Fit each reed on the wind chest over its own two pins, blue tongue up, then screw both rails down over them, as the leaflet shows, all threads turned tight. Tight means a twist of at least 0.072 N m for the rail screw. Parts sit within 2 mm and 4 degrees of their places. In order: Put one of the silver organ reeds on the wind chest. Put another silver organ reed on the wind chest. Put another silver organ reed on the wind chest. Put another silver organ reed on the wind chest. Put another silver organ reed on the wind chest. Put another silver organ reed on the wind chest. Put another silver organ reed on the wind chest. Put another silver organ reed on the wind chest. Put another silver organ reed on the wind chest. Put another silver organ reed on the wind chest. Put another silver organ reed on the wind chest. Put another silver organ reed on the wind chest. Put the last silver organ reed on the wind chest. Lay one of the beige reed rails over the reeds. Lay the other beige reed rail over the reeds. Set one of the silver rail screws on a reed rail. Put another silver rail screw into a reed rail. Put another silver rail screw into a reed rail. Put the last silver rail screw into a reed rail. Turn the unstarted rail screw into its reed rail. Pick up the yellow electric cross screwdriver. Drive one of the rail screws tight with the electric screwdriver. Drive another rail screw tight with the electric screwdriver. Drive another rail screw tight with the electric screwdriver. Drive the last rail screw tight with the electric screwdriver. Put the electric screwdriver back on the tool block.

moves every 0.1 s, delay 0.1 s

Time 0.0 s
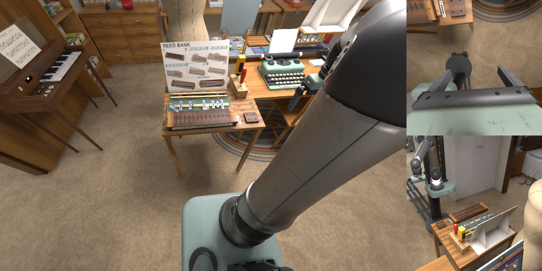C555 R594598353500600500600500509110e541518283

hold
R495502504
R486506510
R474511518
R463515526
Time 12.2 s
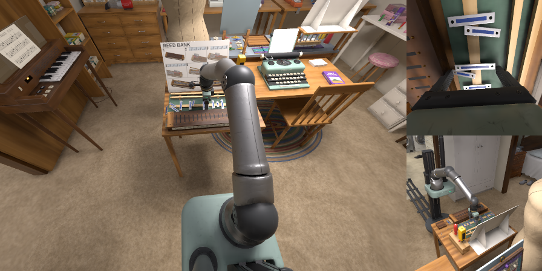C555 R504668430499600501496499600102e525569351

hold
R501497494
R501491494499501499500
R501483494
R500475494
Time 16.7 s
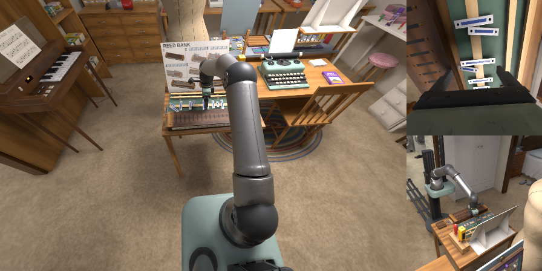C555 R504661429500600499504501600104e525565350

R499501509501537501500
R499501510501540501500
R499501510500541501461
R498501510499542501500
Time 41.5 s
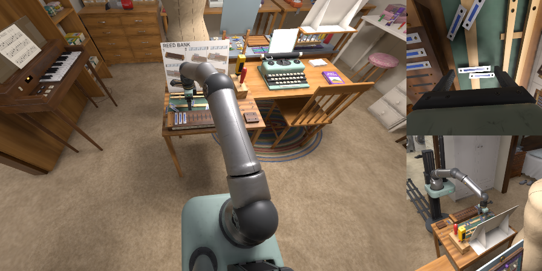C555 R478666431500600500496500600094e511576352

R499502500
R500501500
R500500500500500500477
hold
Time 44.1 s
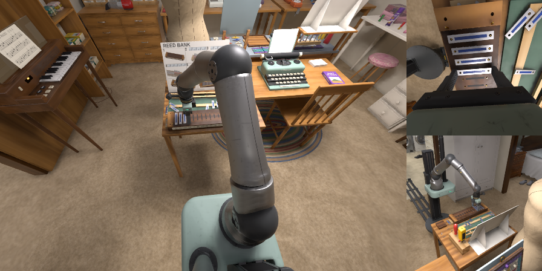C555 R478661398501600500491500600080e514548335

R499503500
hold
R500500500
hold
R500500500500500500510
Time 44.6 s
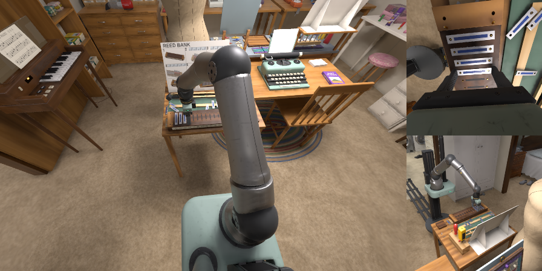C555 R478661398501600500491500600080e514548336

R500500500500500500507
hold
hold
R500499500
R498492501
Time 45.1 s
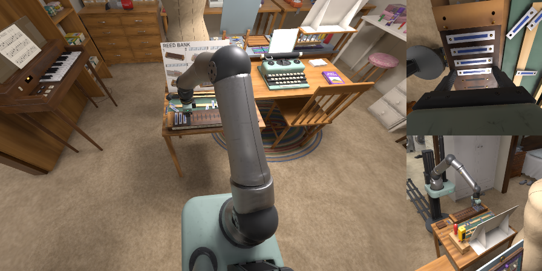C555 R478661398501600500491500600087e514548336

R493485504
R476482515500500499503
R458484525500501498500
R450486529500502498500
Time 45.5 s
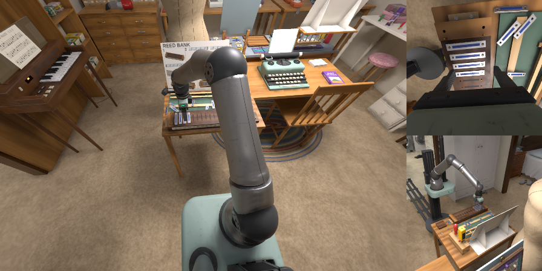C555 R471655403501600500491500600090e512549336

R452488529500502498500
R454494528500502499500
R456501527500502499500
R463513523501501499500
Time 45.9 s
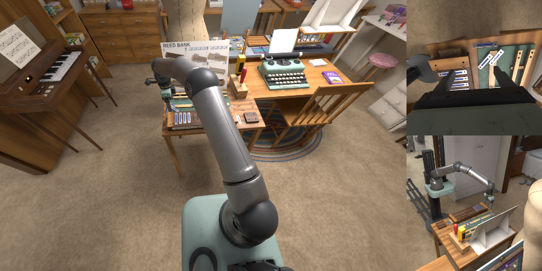C555 R450651416504600500495501600090e498565342

R469528519501501499500
R480531513
R491526506
R499515502
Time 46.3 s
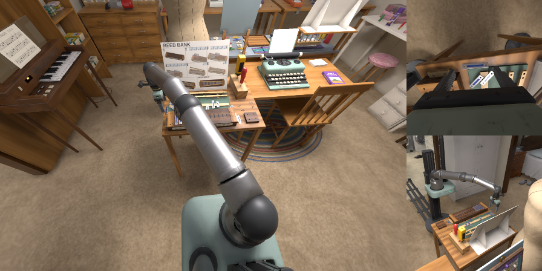C555 R439661422505600500496500600090e486592347

hold
R500502501
hold
hold
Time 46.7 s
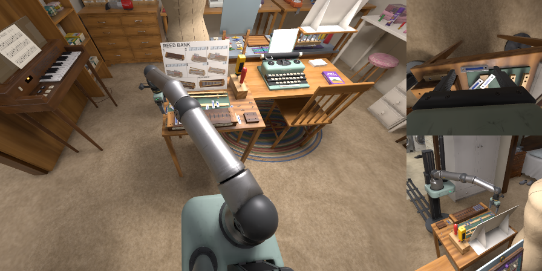C555 R438664423505600500496500600090e485595348

R500503500500500501500
R500508501500500503500
R500511501500500503500
R500512500500500502500
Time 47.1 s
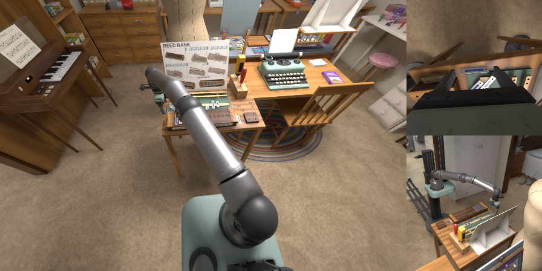C555 R438666423502600500496500600090e486594348

R499511499
R500507500
R500503500
R500501500
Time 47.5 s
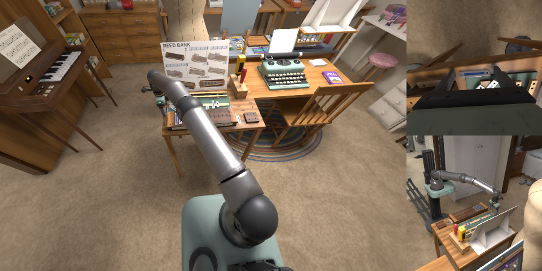C555 R438670423501600500496500600090e487595349

hold
R500500500500500500477
hold
hold
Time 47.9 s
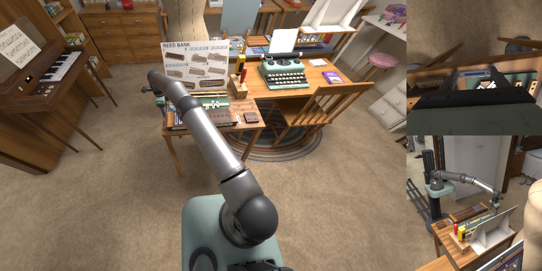C555 R438670423501600500496500600076e487595349

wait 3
R500490500
R501479499
R507465496500500503500
R516457492499499507500
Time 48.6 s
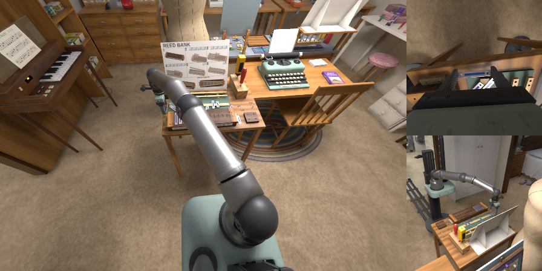C555 R438666423501600500496500600076e487592348

R526462487498499511500
R532476483498499514500
R538487479498499517500
R544495476498499519500
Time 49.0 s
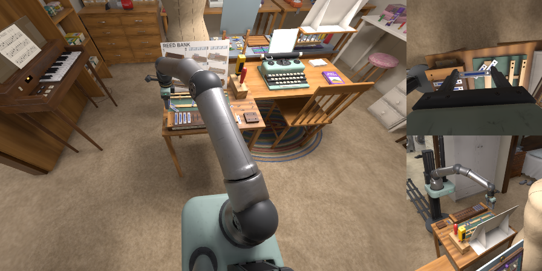C555 R448651417486599499495500600076e504566345

R547502475498499521500
R547506475498498521500
R545509477498498520500
R542512478498499519500
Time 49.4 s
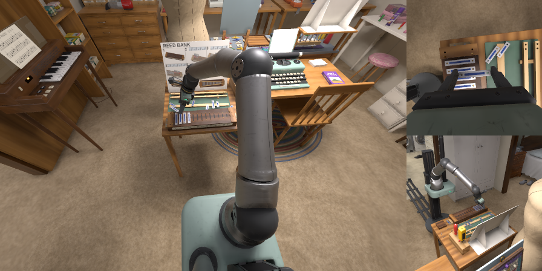C555 R468651407458591497493500600076e533552341

R532513484498499515500
R519514491499499509500
R508511496
R503505498500500501500
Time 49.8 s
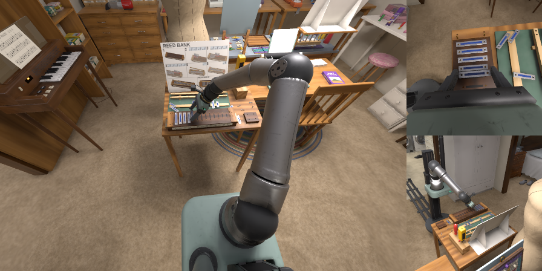C555 R482656399440580495491500600076e556556341

hold
hold
R500501501500500499500
R501503500501500494500
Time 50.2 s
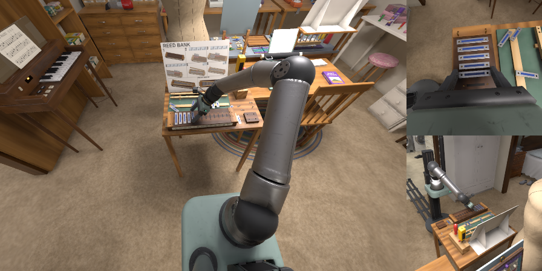C555 R483658399439579495491500600076e557557341

R501505500501500490500
R500505500501500492500
R500505501
hold
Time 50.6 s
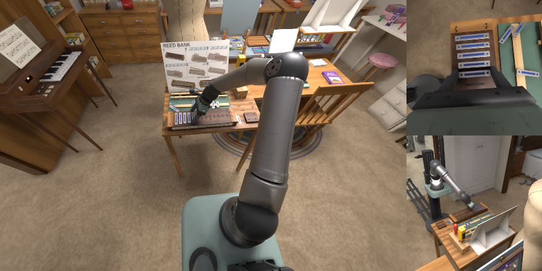C555 R483659399447585496491500600076e551554341

R500501500
hold
hold
R500500500500500500510
R500500500500500500507
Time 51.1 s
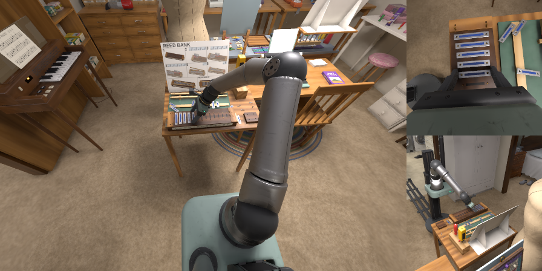C555 R483660399447585496491500600078e551554341

hold
hold
R501495501500500499500
R503486503500500498500
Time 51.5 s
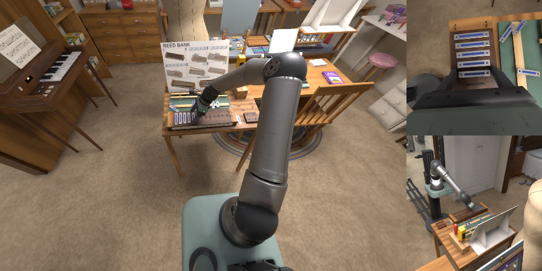C555 R483660399448585495491500600083e551554341

R514483514501501493500
R531487533501501485500
R542493545501501479503
R546500549501502477500
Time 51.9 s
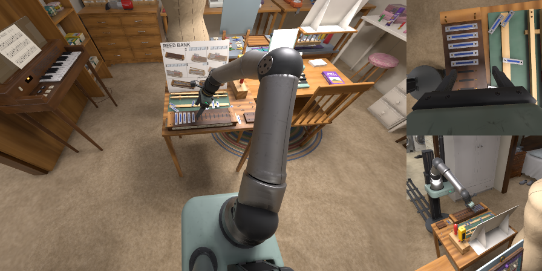C555 R492654409462592497492500600084e546551339

R545506548502502477500
R543511545502502478500
R535514536501501482500
R521516522501501489500
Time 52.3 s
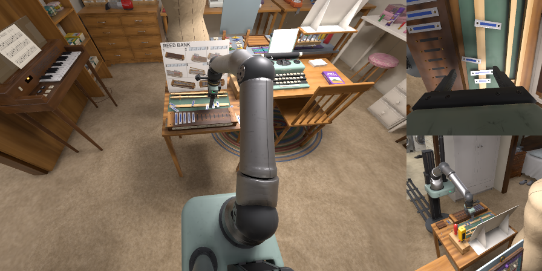C555 R512656428493600499495501600086e535560347

R510514510501501495500
R503507503501500498500
R501502501
hold
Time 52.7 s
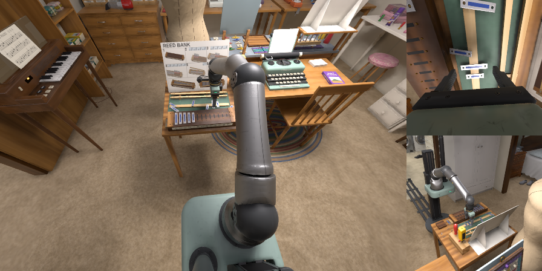C555 R515661432500600500496500600086e532567351

hold
R500505500
R500510500
R500513500
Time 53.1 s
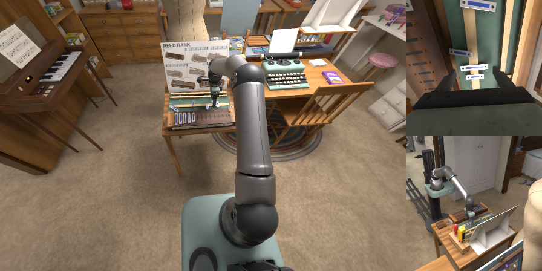C555 R515662432500600500496500600086e532567351

R500514500
R500510500
R500506500
hold
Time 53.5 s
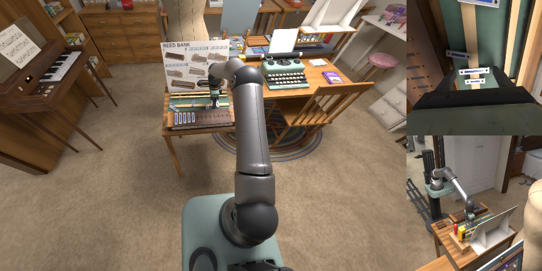C555 R515667432500600500495500600086e532569352

R500501500
R500500500500500500477
hold
hold
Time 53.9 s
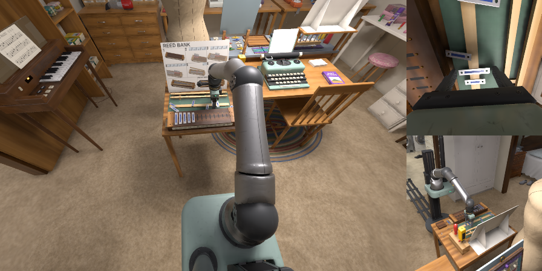C555 R515667432500600500496500600073e532570353

hold
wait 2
R500488500
R498476497
R489471484
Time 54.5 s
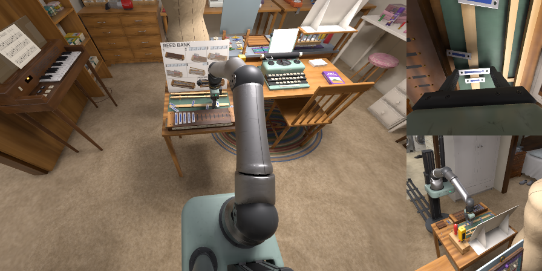C555 R515664432500600500495500600073e532569352

R477475469500499500500
R467485457500498500500
R463497451499498500500
R463503450499498500500
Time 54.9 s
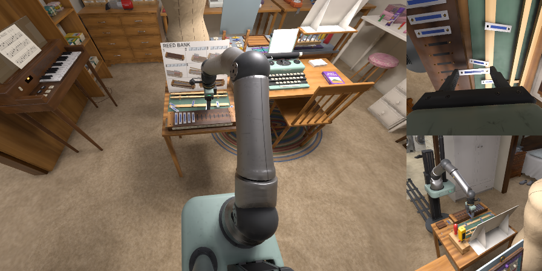C555 R504656418500600501494499600073e529555343

R465504453500498500500
R475506466
R487509482499499500500
R495507493
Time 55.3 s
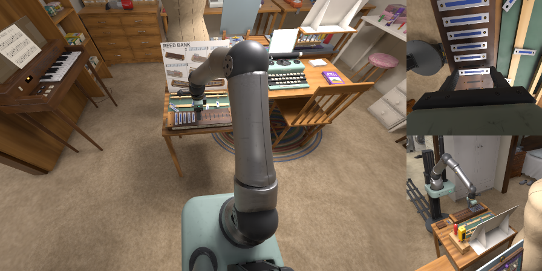C555 R492658401500600501492499600073e523545335

hold
hold
hold
R500502500
R500504500
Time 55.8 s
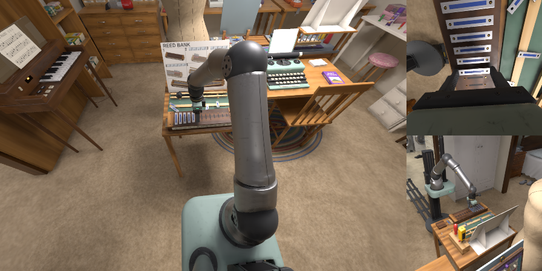C555 R491659400500600500491500600073e522546335

R500505500
R500505500
hold
hold
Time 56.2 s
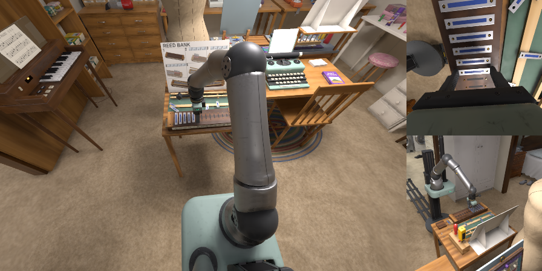C555 R491661400500600500491500600073e522546336

R500500500
hold
R500500500500500500510
R500500500500500500507
hold
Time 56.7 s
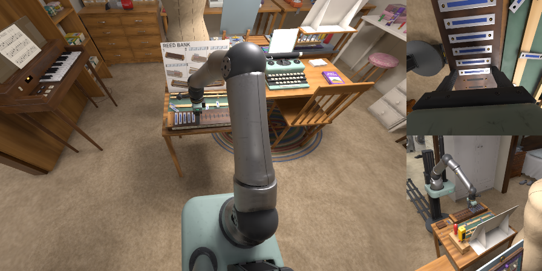C555 R491661399500600500491500600083e522547336

hold
R500499501
R500494502500502500500
R499488506501508500482
R496489517501524500500
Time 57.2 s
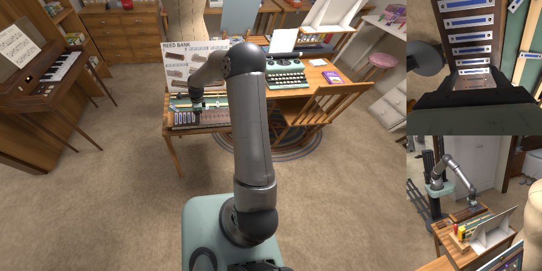C555 R491660400500600500492500600080e522546336

R494494529502539500482
R493499533502543500500
R493499532502543501482
R494500532502542501500
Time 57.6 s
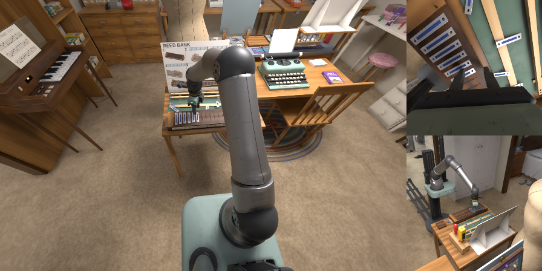C555 R488657411501600502541498591044e516550338

R494501531502542501500
R493502531502542502500
R493503531503541502500
R494504530503540502500
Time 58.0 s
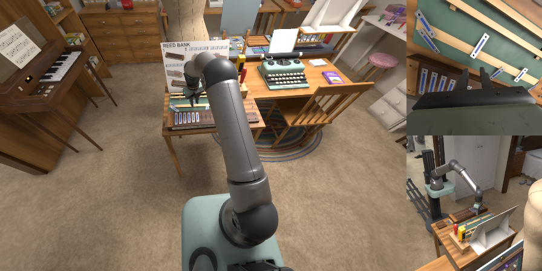C555 R486657424501600504587497548026e509560344

R494505527502538502500
R496507521501528502500
R497508513501518501500
R499505507501509500500
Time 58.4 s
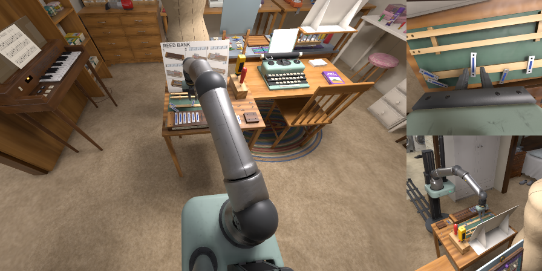C555 R483660436501600506600499497026e504572349

hold
hold
hold
R500504500
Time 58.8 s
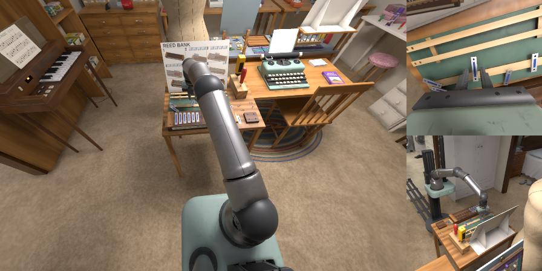C555 R483661438502600507599499489026e503575350

R500509500500500501500
R500513500
R501514500
R500511500
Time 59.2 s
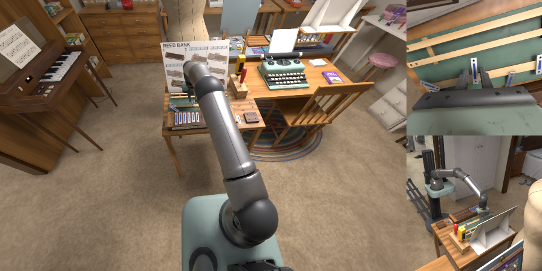C555 R483665438501600507599500489026e503577350

R500506500
R500502500
hold
R500500500500500500481
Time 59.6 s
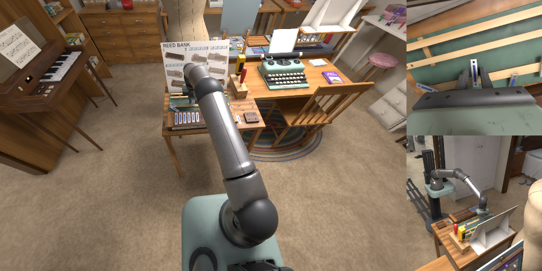C555 R483667438501600507599500489026e503578351

hold
hold
hold
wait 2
R501491498
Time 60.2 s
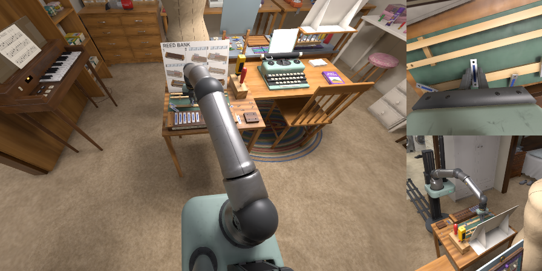C555 R483667438501600507599500489013e503578351

R503482494501499501500
R508478480503497502500
R514480466505495503500e508442470
R517484455507493504500
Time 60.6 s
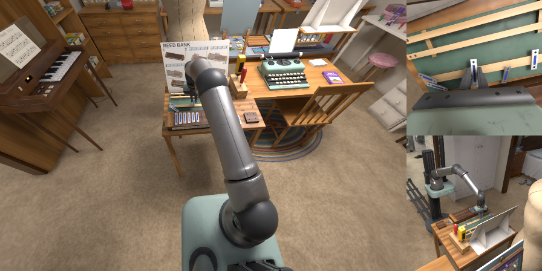C555 R485661431498599510600503492013e505568347

R519491450507492504500
R520497449507492504500
R519500452506493503500
R514503463504495502500
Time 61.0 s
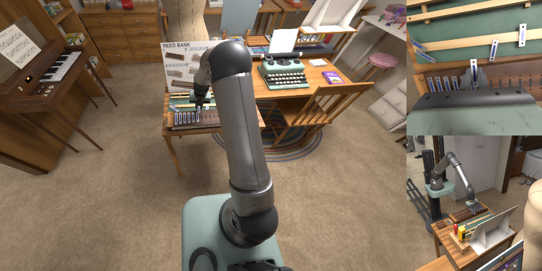C555 R493657411490597522599509504013e512544331

R509506477503497501500
R505505489501498501500
hold
hold
